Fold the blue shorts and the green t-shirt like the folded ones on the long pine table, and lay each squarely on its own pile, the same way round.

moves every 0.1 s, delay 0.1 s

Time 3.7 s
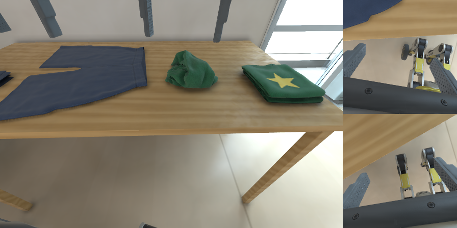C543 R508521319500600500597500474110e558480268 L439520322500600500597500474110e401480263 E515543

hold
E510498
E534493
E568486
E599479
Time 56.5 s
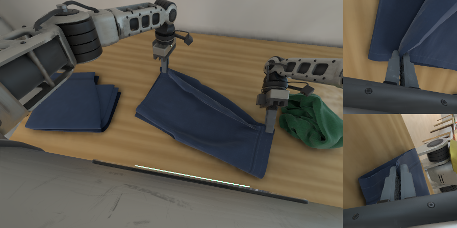C562 R584614291485545412470413461005e601545283 L497619363498599485463485408004e456547315 E510562

R501501502
hold
hold
L500500500
hold
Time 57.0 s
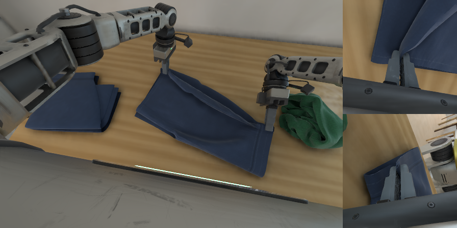C562 R584615293485547413470414458005e600545284 L498621363498599488463488408004e456548315 E510562

hold
R501500500500500500510 L500500501501500500506
R501501500501500500511 L500500501502500500516
R500501501 L500500501
R500500501501500500508 L501500501501500500510
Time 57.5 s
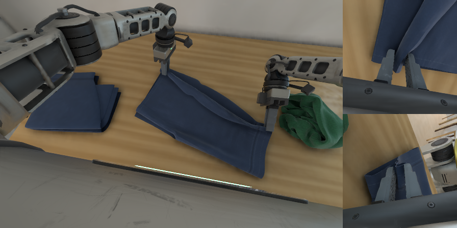C562 R585615293485548414470414458016e601545283 L497621364498599489463489408020e455548315 E510562

R500500502502500500500 L502500502502500500500
R500500502502500499504 L501500503503500499503
R501500504503500499500 L501500506506500499500
R503500508505500499503 L503501510509500498503
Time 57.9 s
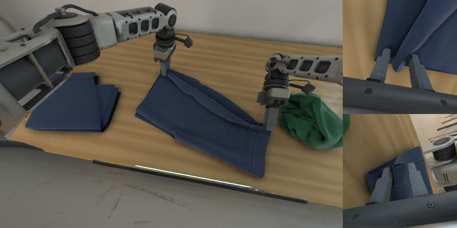C562 R585615293486550415470416456028e601544283 L498621365499600493463493407033e454548315 E510562

R505499513506500499500 L506500515511500498500
R506498516506500499503 L507500519512500498504
R506497518506500499500 L508500522513500498500
R506496518506500499500 L508499523513500498500e503497501
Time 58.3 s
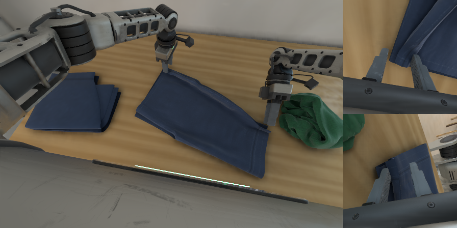C562 R587615299486557419468420449034e601543284 L500621372502600509463509407040e452548315 E510562

R505494518509500499500e501487503 L508497523513500498500e503496501
R504491518513500498500 L507494523513500498500
R503486516515500497500 L506491520513500497500
R503483513516499498500 L505487515512499497500
